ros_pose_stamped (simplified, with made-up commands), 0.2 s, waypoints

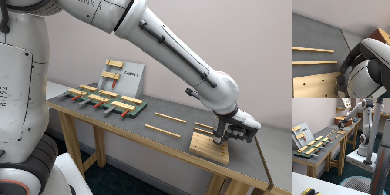R 620 -252 27, 10 -4 -99, 94 -32 10, 0, tips 24 54 153, 26 79 156, 10 63 90, -14 59 80, -31 59 73. Base. Camera 95 -330 392, 65 63 -42, 72 -69 6
pose: {position: {x: 0.6200, y: -0.2517, z: 0.0271}, orientation: {x: 0.811, y: 0.583, z: 0.028, w: 0.044}}
gripper: {position: 0.0000}
thumb: {thumb_x: 0.0241, thumb_y: 0.0537, thumb_z: 0.1534}
index: {index_x: 0.0260, index_y: 0.0794, index_z: 0.1557}
middle: {middle_x: 0.0096, middle_y: 0.0628, middle_z: 0.0900}
ring: {ring_x: -0.0139, ring_y: 0.0592, ring_z: 0.0803}
little: {little_x: -0.0308, little_y: 0.0591, little_z: 0.0729}
base: {forward: 0.0000, left: 0.0000, turn_left: 0.000}

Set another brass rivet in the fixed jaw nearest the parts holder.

pose: {position: {x: 0.6184, y: -0.2428, z: 0.0343}, orientation: {x: 0.811, y: 0.583, z: 0.027, w: 0.044}}
thumb: {thumb_x: 0.0252, thumb_y: 0.0604, thumb_z: 0.1508}
index: {index_x: 0.0271, index_y: 0.0727, index_z: 0.1524}
middle: {middle_x: 0.0096, middle_y: 0.0642, middle_z: 0.0888}
ring: {ring_x: -0.0148, ring_y: 0.0608, ring_z: 0.0791}
little: {little_x: -0.0302, little_y: 0.0591, little_z: 0.0729}
